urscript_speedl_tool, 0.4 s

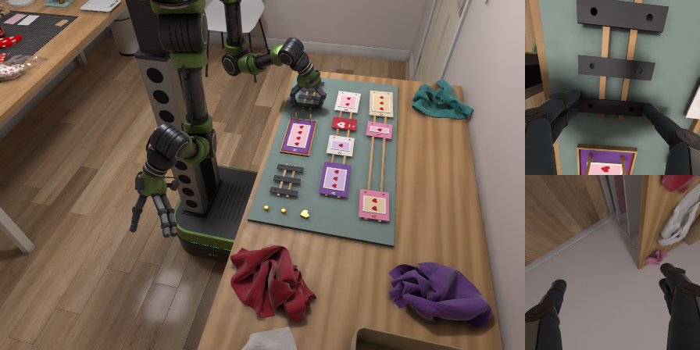R -322 825 565, -3 65 -76, 83 -41 -39, 126, tips 0 -75 146, 12 74 147, -12 74 147. L 143 956 1238, 0 100 0, 97 0 -24, 86, tips 0 50 145, 12 -53 147, -12 -53 146. Base. Camera 985, -3 74 67, 100 4 0

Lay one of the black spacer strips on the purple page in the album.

speedl(in_tool([0.000, 0.000, 0.000, 0.00, 0.00, 0.00]), a=5) # right
rq_move(0) # right
set_thumb([0.000, 0.000, 0.000]) # right
set_index([0.000, 0.000, 0.000]) # right
set_middle([0.000, 0.000, 0.000]) # right
speedl(in_tool([-0.004, 0.001, -0.056, 0.00, 0.00, 0.00]), a=5) # left
rq_move(112) # left
set_thumb([0.000, 0.000, 0.000]) # left
set_index([0.000, 0.004, 0.000]) # left
set_middle([0.000, 0.004, 0.000]) # left
set_base([0.000, 0.000, 0.000])
